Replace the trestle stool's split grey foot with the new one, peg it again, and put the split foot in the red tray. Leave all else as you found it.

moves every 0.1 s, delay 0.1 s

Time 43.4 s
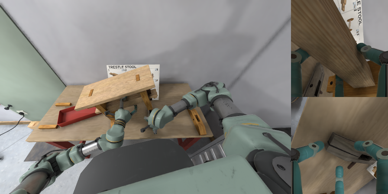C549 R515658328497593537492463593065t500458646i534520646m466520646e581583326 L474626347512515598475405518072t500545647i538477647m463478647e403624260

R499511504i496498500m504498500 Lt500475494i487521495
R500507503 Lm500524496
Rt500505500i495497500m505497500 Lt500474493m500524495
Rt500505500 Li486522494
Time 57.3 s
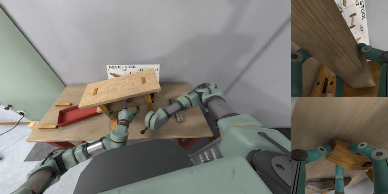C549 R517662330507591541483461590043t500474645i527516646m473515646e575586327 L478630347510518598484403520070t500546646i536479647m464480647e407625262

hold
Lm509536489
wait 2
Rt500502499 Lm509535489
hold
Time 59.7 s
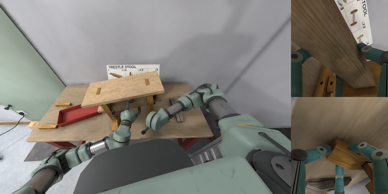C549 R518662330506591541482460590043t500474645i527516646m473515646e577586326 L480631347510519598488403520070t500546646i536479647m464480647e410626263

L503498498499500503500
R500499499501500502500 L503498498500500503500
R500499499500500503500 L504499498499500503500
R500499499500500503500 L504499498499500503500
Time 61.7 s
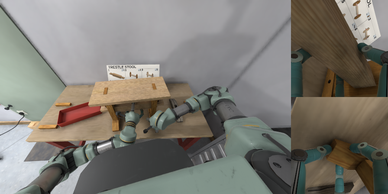C549 R518663330494592540488460591043t500474645i527516646m473515646e586587323 L484637348507521597501402521070t500547646i535480646m464481646e415627265

Lm511531489
Lm511531490
Li483534486
R500498499t500501500i487496496m513496496 L500501499500499500500t500470492i491530489m504526492
Rt500500499i499500500m501500500 Lt500471493i492529490m502525493
Rt500498500i501501500m499501500 Lt500472493i495527491m500523494
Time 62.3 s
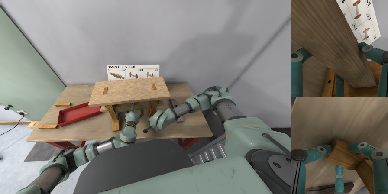C549 R518663330494592540487460591043t500474645i527515646m473515646e586587323 L484638348507521598501402521070t500548646i536482646m464482646e415627265

Rt500497500i502502500m498502500 L501499500t500472494i496525492m498521495
Rt500499501i500501500m500501500 L501498500499499500500t500473495i499523494m496519496
R500498499t500498501i501501500m499501500 L502498500t500474496i501521495m493517497
R500497499t500492501i505503500m494504500 L502498500i502520495m492515497
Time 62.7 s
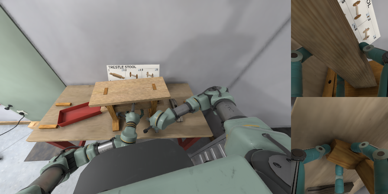C548 R518663331494591540487459591048t500471645i530517647m471516647e586587323 L485638348506520598501402520071t500549646i537483646m463482646e416628265

R500496499t500491501m493505500 L503498500499499500500t500478497i506517497m488512499
R500495499t500491501i506503500 Lt500476496
R500495499t500493500i503502500m497502500 L504499500499498501500t500483498i511513498m485509499
R500495499t500494500i503502500m498501500 Lt500480497i508514498m491512498
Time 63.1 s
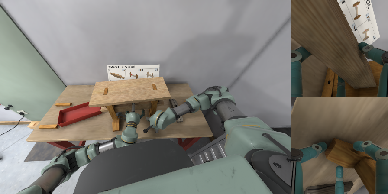C548 R518662331494591540487459590063t500462647i535520647m464521647e586587324 L485638348505520598500402520077t500548646i538481646m456481647e417628265

R500496499 L504499501t500488500i515509499m486508498
R501495496 Lt500484498i510512498m494510498
R502492492 Lt500493500i516507498m488506498
R506488488t500501500i499500500m501500500e504494501 L502500497t500496501i514507498m491504499
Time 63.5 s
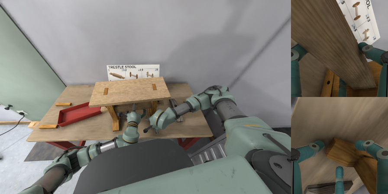C548 R518660330494591540487459591069t500457646i537521647m463521647e586586324 L486638349504520598500402520090t500548647i549480646m446480646e418629265

R511484486e509491500 L503500492t500499501i514505498m491503499
R518482489t500502500i497498500m503498500e517487498 L503499486t500502501i509503499m495501500
R526480493t500508499i490494498m510494498e527483494 L504499480t500504501i505501500m498499500
R533481500499502502500t500505500i496497500m504497500e539478488 L503499475t500506500i501500500m501498500
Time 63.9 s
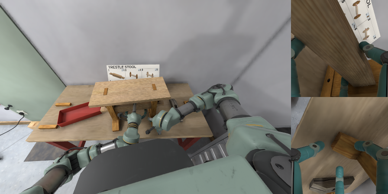C549 R522656326494591540487459591066t500459646i535520647m465521647e589584323 L486638346504520598500402520105t500551648i562480645m438480646e419629264

R540482509498504503500t500505500i494496499m506496499e549476480 L504498470t500507499i499499500m502497500e501507487
R545487519496507505500i499499501m501499501 L504498465500499500500t500508499i497499501m505494501e502509483
R549491528495510506500t500503499i495497499m505497499 L505498460t500506499i496498501m506493501
R551494533494513508500t500508498i490494497m510494497 L506499454i495495501m506493501
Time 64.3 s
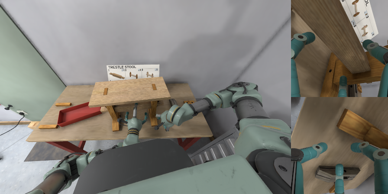C548 R537651332492593537496463593051t500465646i529516646m471516646e608574315 L488638335504521598501402521110t500561647i561478646m442474647e419633258

R552496536493514509500t500501500i499500500m501500500 L506498450i494493500m504495500
R543496531495512508500t500506499i493496498m507496498 L505497457i494493500e503509481
R527497520497508505500t500500502i504502502m496502502 L503498472i496495500e499499503
Rt500503499i496498499m504498499 Le496490523
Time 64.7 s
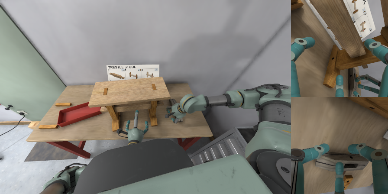C548 R552650342489594532512469594039t500471645i523513645m477513645e621568305 L490637321504521598501402521108t500562647i554470646m446469647e419636251

Rt500498501i504502502m496502502 Le495485533
Ri503502501 Le496482535
R507498504499502501500t500499501i501501501m499501501 L500498494e499486527
R523498515497507504500t500506499i492496498m508496498 L502497482e502496509
